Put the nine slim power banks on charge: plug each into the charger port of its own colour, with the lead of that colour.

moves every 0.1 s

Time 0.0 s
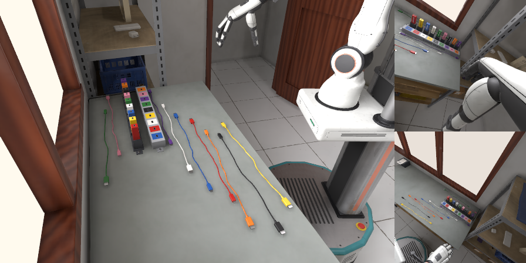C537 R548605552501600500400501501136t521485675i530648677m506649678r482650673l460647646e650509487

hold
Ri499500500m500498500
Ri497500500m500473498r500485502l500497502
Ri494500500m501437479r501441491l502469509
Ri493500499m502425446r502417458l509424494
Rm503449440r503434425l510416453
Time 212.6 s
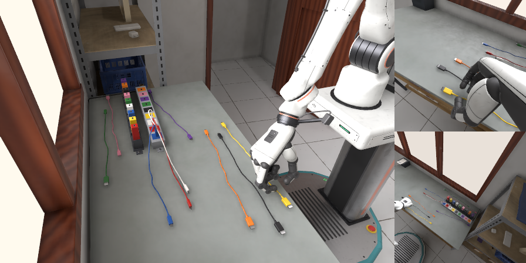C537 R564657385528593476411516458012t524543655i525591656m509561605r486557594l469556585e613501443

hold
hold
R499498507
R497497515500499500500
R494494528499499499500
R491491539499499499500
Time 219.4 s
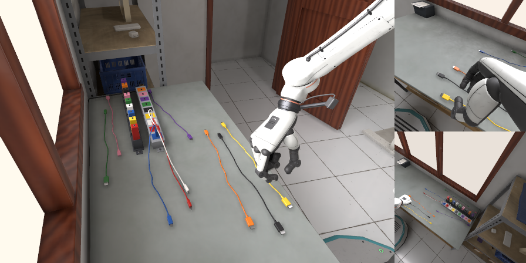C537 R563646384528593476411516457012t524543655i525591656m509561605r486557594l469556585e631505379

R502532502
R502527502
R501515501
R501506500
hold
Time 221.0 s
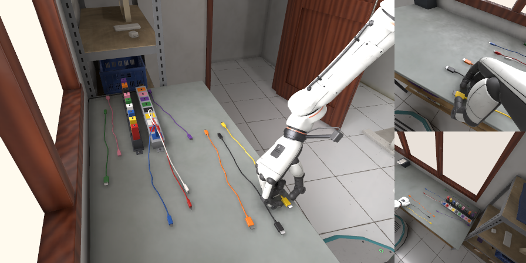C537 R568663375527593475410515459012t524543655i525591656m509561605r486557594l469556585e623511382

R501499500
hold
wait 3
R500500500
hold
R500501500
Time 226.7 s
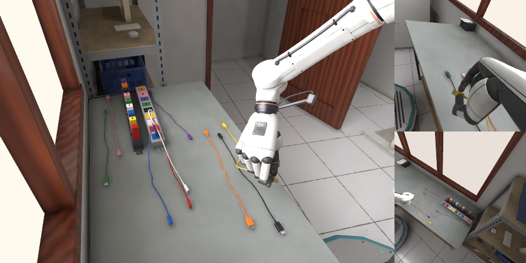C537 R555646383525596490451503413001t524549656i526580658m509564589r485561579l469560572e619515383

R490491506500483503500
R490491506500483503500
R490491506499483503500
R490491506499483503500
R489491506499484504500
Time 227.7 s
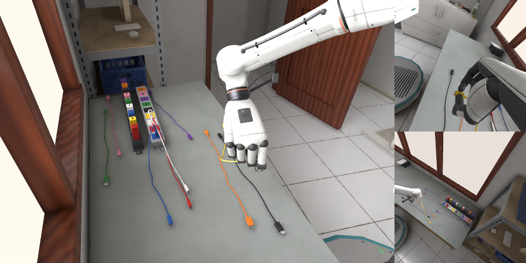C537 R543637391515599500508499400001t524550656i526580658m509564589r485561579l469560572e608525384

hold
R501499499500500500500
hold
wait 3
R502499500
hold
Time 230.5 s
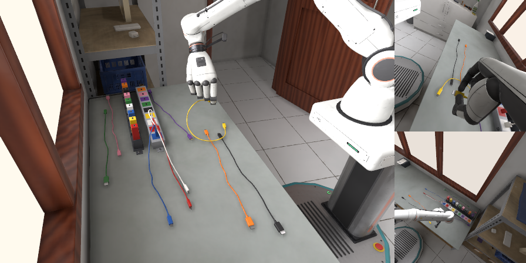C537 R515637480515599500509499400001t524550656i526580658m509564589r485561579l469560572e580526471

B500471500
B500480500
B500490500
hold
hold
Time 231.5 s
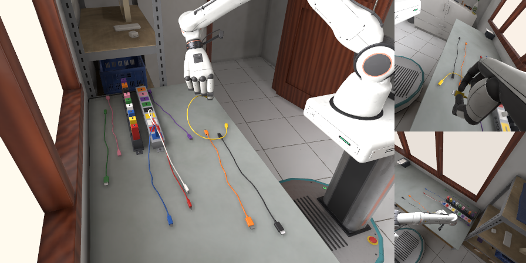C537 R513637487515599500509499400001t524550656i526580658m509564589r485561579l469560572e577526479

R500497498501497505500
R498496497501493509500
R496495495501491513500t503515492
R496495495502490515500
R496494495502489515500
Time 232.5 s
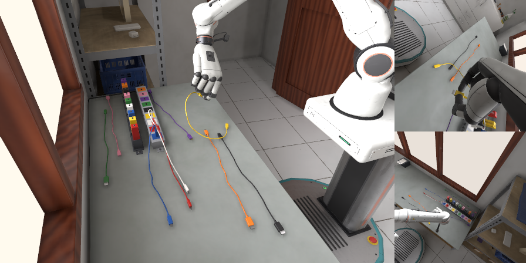C537 R506634483468595503538516409001t525550656i526580658m509564589r485561579l469560572e589512472

R496495496501489515500
R496495496502490515500
R496495495502490515500
R496495496502489515500
R496495496501489515500
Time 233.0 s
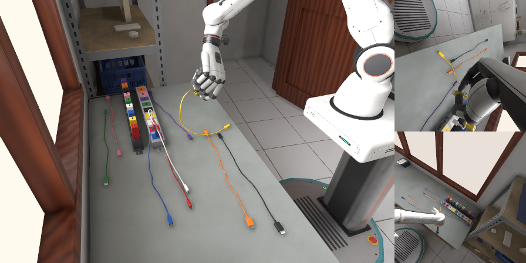C537 R501631480441580496550533420001t525550656i526580658m509564589r485561579l469560572e596507470

R496496496501490515500
R496496496502490515500
R496496496502489515500
R496496496502489515500
R495496497502490515500
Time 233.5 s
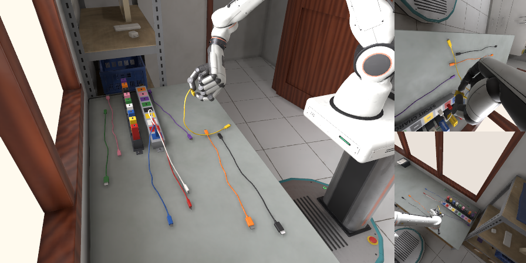C537 R497628477422561484553550431001t525550656i526580658m509564589r485561579l469560572e599504470

R495496496502489515500
R495496496502489515500
R496497496501489515500
R496496497501490515500
R495496497502490515500
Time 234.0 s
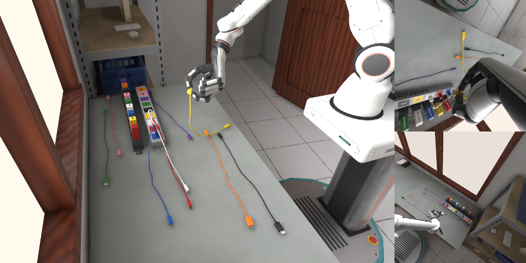C537 R494625475413540470550564442001t525550656i526580658m509564589r485561579l469560572e600505472

R495497496502489515500
R495497496502489515500
R495497497502489515500
R495496497502490515500
R495492495501490515500
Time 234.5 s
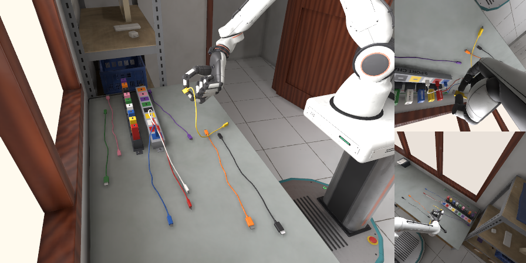C537 R490622472413515452539581455001t525550655i526580658m509564589r485561579l469560572e596508475

R496484494501490514500
R499471493501492512500
R502457492499495509500
R504449492498498506500
R506447492498500503500
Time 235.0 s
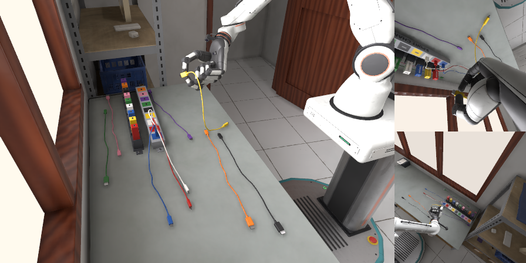C537 R490601467417500444529586458001t525550655i526580658m509564589r485561579l469560572e602504473

R506447491498501502500
R506447491497501502500
R506448492497501502500
R506448491498501502500
R505450486498502501500
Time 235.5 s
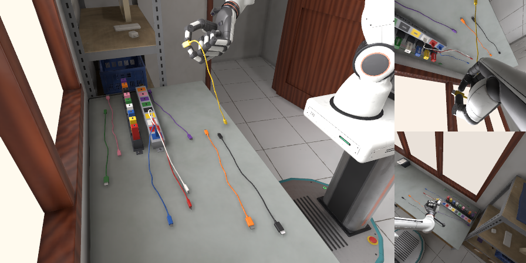C537 R493575463416497447525585454001t525550655i526580658m509564589r485561579l469560572e618496463

R505455480497503499500
R505466469496505497500
R504479460496507495500
R504489455496508494500
R504495453497508493500
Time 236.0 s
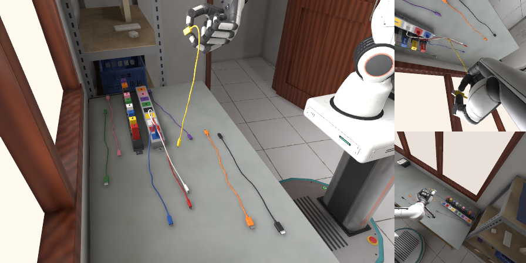C537 R494560444409501459526580446001t525550655i526580658m509564589r485561579l469560572e634492451

R503498453497508492500
R503498453497508492500
R503498453496508492500
R503498454496508492500
R503499454497508492500
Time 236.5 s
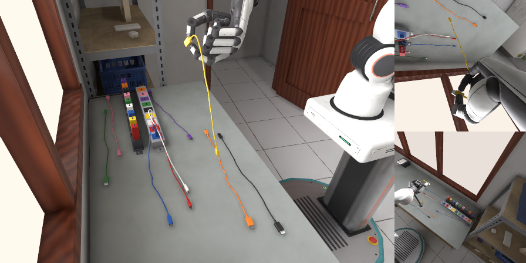C537 R495560422405512473527573437001t525550655i526580658m509564589r485561579l469560572e646492448

R503499456497508493500
R503499468497506495500
R502499482498503497500
R501499493
hold
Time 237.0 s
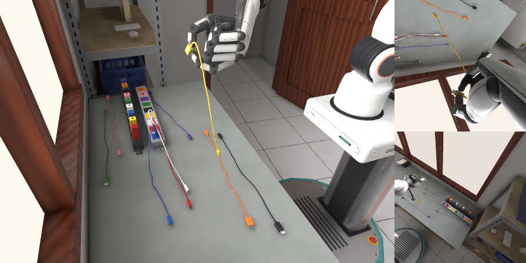C537 R496560407403518482526569432001t525550655i526580658m509564589r485561579l469560572e648492450

hold
hold
hold
R500500501
hold
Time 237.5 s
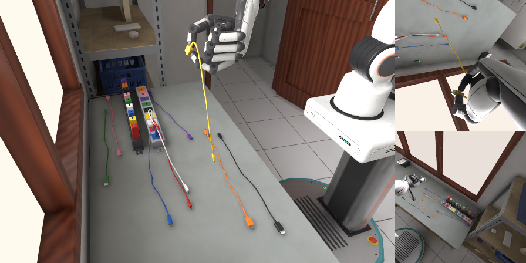C537 R496560407404518481526569432001t525550655i526580658m509564589r485561579l469560572e647492450

R499500501
hold
hold
R501499501
hold
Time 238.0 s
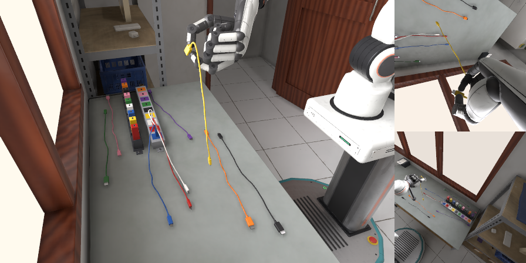C537 R495560407404518481526569432001t525550655i526580658m509564589r485561579l469560572e647492450

hold
hold
hold
hold
hold
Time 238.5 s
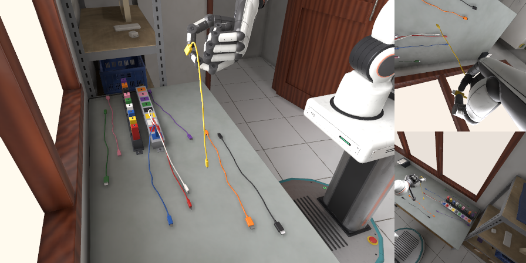C537 R495560408404518481526569432001t525550655i526580658m509564589r485561579l469560572e647492450

hold
hold
hold
hold
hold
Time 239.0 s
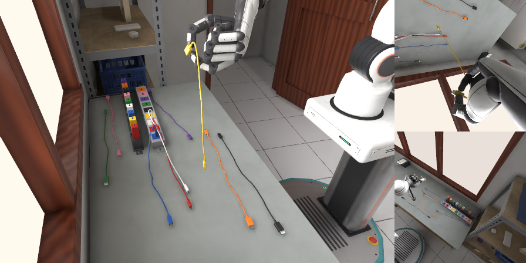C537 R495560408404518481526569432001t525550655i526580658m509564589r485561579l469560572e647492450

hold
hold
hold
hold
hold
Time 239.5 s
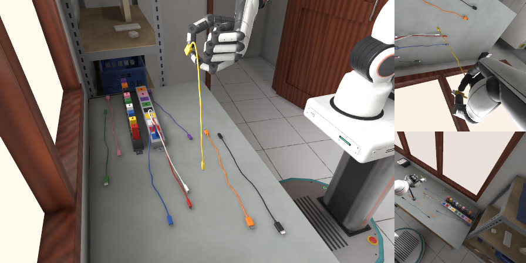C537 R495560408404518481526569432001t525550655i526580658m509564589r485561579l469560572e647492450

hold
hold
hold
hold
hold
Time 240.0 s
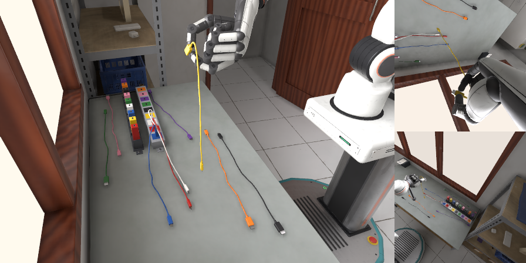C537 R495560408404518481526569432001t525550655i526580658m509564589r485561579l469560572e647492450

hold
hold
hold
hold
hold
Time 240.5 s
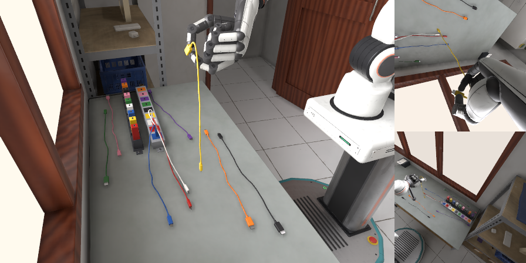C537 R495560408404518481526569432001t525550655i526580658m509564589r485561579l469560572e647492450

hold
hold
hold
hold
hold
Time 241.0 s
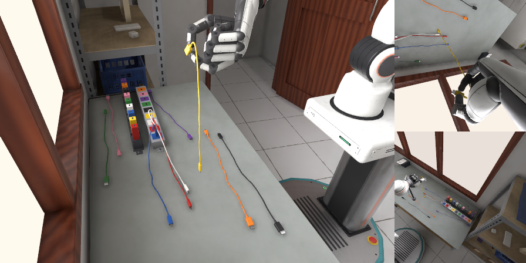C537 R495560408404518481526569432001t525550655i526580658m509564589r485561579l469560572e647492450

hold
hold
R501500501500499500500
R500501501500498500500
R500504501500496500500
R499506502500495500500
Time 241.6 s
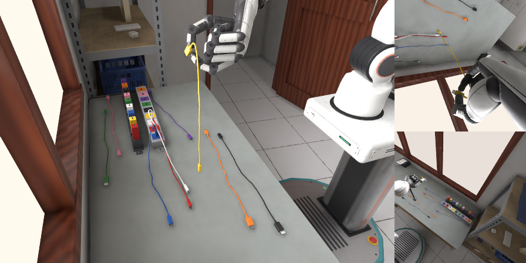C537 R496561407404518478529569433001t525550655i526580658m509564589r485561579l469560572e646492449

R498509505500495500500
R498511507500494500500
R497514510500494500500
R495517512499495500500
R493521515499495499500
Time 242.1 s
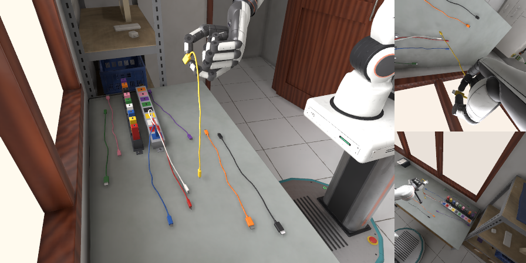C537 R494568411407519468536568436001t525550655i526580658m509564589r485561579l469560572e638492449

R492525518499495499500
R491528520499496500500
R491530522499497500500
R490531524
R488532526499500499500
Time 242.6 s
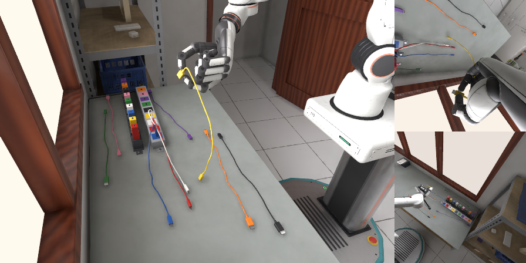C537 R489583422410519461541567438001t525550655i526580658m509564589r485561579l469560572e623493451

R488531527
R488532528499501498500
R488532528498502498500
R487532528497503498500
R487530528496503497500
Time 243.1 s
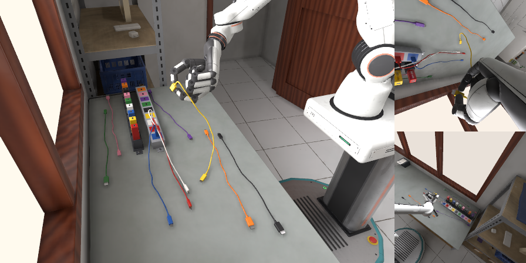C537 R482601437410520462542563434001t525550655i526580658m509564589r485561579l469560572e605500458

R486530529495504496500
R485530530494505495500
R485530530493506495500
R483529530492506494500
R483529530491507493500
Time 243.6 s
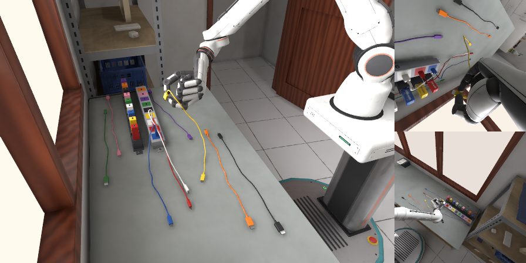C537 R473618453409524466542549424001t525550655i526580658m509564589r485561579l469560572e588512469

R481528530490508492500
R481527529489508492500
R480525528488508492500
R480524526488508492500
R482521523490508492500
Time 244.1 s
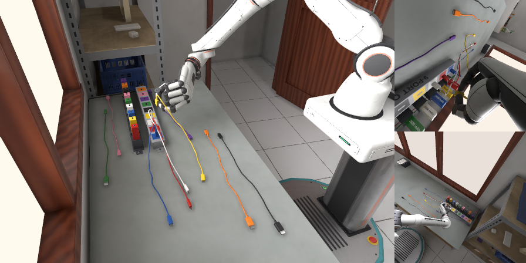C537 R462634469410533473536525410001t525550655i526580658m509564589r485561579l469560572e575530481

R484518520491507493500
R486515517492506495500
R488513513494505496500
R491510509495504497500
R493507507496504497500
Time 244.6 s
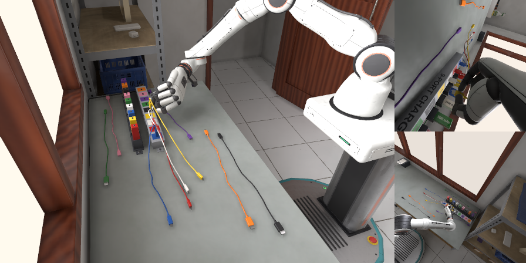C537 R454643478411539476529508405001t525550655i526580658m509564589r485561579l469560572e569543487

R495505505498503498500
R497502503499502499500
R499501501499501500500
hold
hold
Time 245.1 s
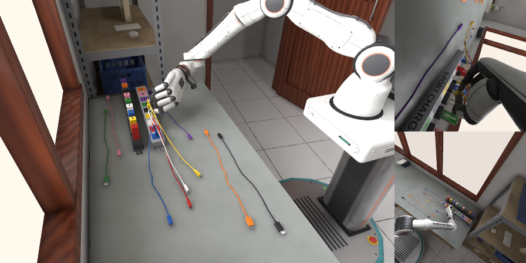C537 R452645480411540478526504404001t525550655i526580658m509564589r485561579l469560572e568546488

R501498500
hold
Rt502520489i503480488l500499501
Rt503527485i505475484
hold
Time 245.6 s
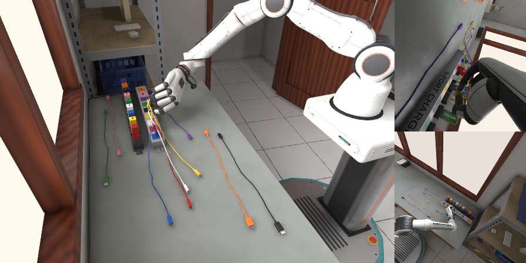C537 R452645480411540478526504404001t524550656i527580658m509564589r485561579l468559573e568546488

Ri503475483l501500500
Rt505528484
hold
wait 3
R502498499
R502498498
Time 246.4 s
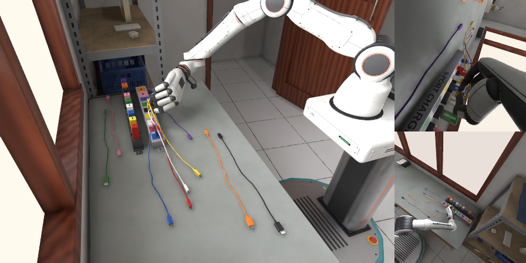C537 R452645480411540478526504404001t523550656i526580658m509564589r485561579l468559572e568546488

hold
hold
hold
R502504500495501499500
R502510500491502497500
R502513500493502498500
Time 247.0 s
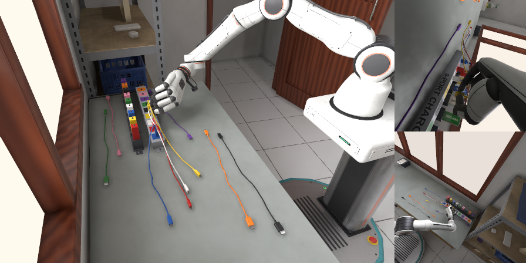C537 R452647480412541477525497403001t523550656i526580658m509564589r485561579l468559572e567549489

R501509500
R501505499t507528484
R501503499
R501502499
R501501499
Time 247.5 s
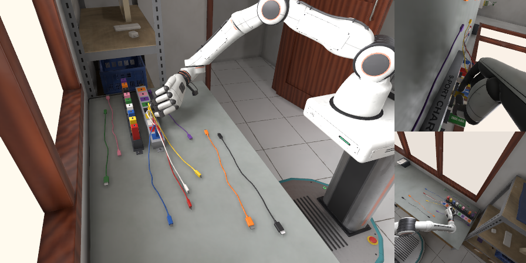C537 R452650480412540476524495403001t524549656i526580658m509564589r485561579l468559572e567552490

R501502499
R501502500
R501502500
hold
R501501499
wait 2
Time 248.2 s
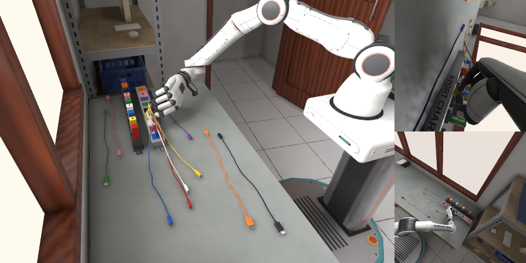C537 R452651480412540476524495403001t524549656i526580658m509564589r485561579l468559572e566553490

R501502499
hold
R501503499
R501504499
hold
R501504498
hold
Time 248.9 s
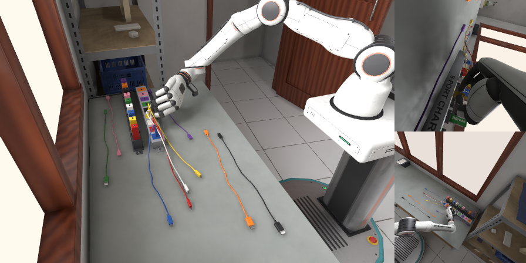C537 R452651480412540476524495403001t524549656i526580658m509564589r485561579l468559572e566553490

hold
R501505499
R501506499499500499500
hold
R501506499499500499500
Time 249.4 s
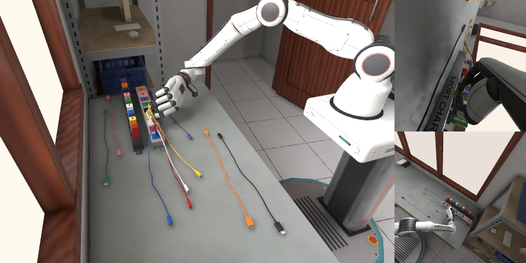C537 R452652480412540476524494403001t523550656i526580658m509564589r485561579l468559572e566554490

hold
R501506498499500500500
R500505498499500500500
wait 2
R501503499t504515493i503486493
R501501499t501500500i500499500
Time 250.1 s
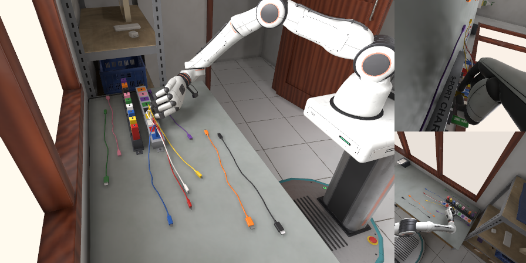C537 R453652480412540475524493403001t523550656i526580658m509564589r485561579l468559572e566555490

R501501499t500499500i500501500
R501500499t500498500i499502500
R501498499t500497500i500503500
R502496499t500497500i499504500
R504497500i499507499m500499506r500498505l501498504
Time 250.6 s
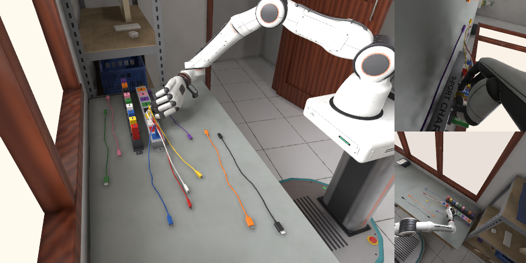C537 R453653480412540475524493403005t523547656i525583658m509564589r485561579l468559572e566555490

R505498501t501500499i499504499m500499508
R504498501i500501499m500500508r500497509l501498508
Rm499500508r500499506l501499506
Rt501501500m499500503r500500505
Rm500500503r500500503l501500502
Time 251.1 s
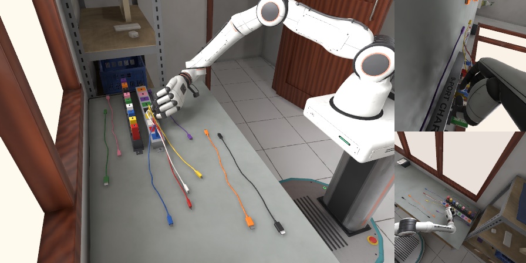C537 R454652480412540475524493403007t524547655i525587657m509563601r485558589l469556581e567554490

R502498499m500500503r500500503l501500502
R505498500m500499505l501500502
R509496502m500500503r500499502l500500502
R519487505m500500502
R528477506500501499500t500497500i500502500
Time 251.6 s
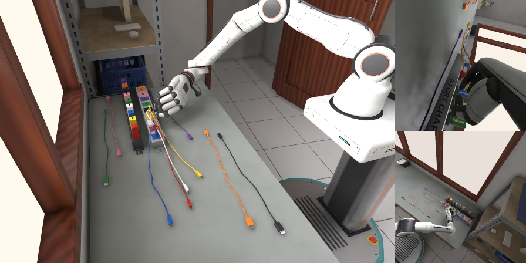C537 R458650481412540475524493403006t524547655i525587657m509562605r486557593l469556584e569550491

R535471501499503496500t500495500i500504500
R538472491497505493500
R538479482496507490500
R536488476495509487500
R534493473494510485500
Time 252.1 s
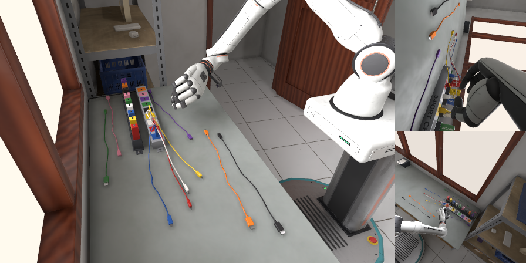C537 R477639476416552483510485402013t524542655i525591657m509562606r486557594l469556585e580526486

R532494473495510486500
R531495472495509486500
R530497470495510486500
R528498467495510486500
R526499464495509486500
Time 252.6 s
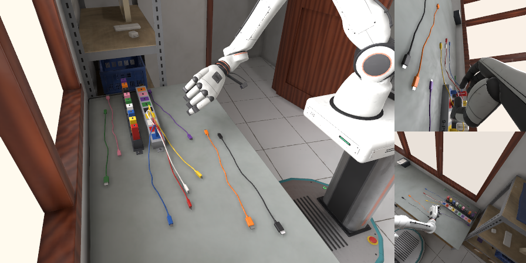C537 R493638462428569492488477404013t524542655i525591657m509562606r486557594l469556585e591511473

R524501461495509486500
R523502459495509486500
R523502459495510486500
R522502459495510486500
R522503459494509487500
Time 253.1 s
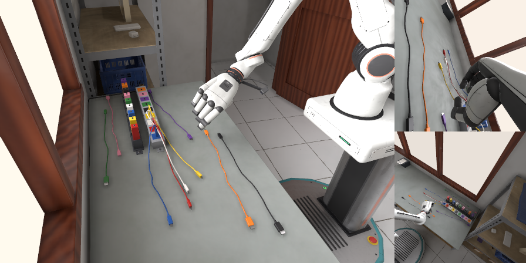C537 R507641439451587497461475412013t524542655i525591657m509562606r486557594l469556585e600502459

R522503459494509487500
R522502459495510486500
R523502458495510486500
R523503458495510487500
R522503460495509487500
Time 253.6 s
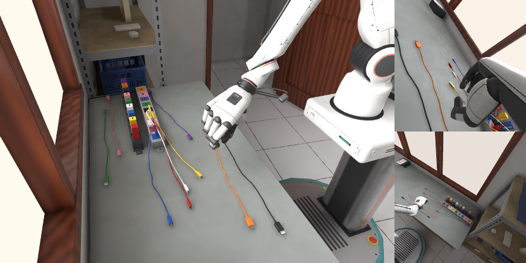C537 R519643418472596497440480422013t524542655i525591657m509562606r486557594l469556585e607498448

R522502459494510487500
R523503459494510487500
R524504458494510487500
R523503458494510487500
R523504459494510487500
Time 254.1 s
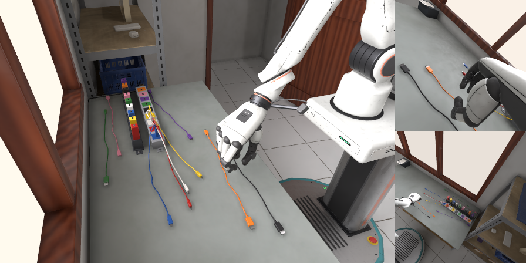C537 R534646393498599489421492439013t524542655i525591657m509562606r486557594l469556585e611497440

R523506461494510487500
R523510462495510487500
R524513463495510487500
R524516463495510487500
R524516466495510488500
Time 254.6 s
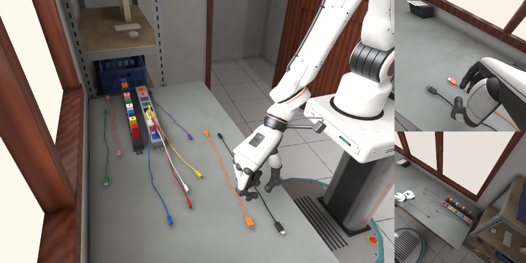C537 R548652371520596479410509457013t524542655i525591657m509562606r486557594l469556585e608500430

R517512477496507491500
R510506488497504495500
R504502496
hold
hold
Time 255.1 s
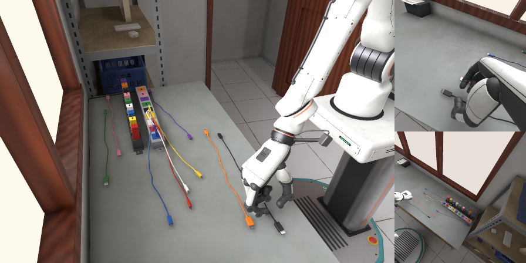C537 R553656363526593474408516463013t524542655i525591657m509562606r486557594l469556585e606502425

hold
hold
hold
R500499502
hold
R500499502
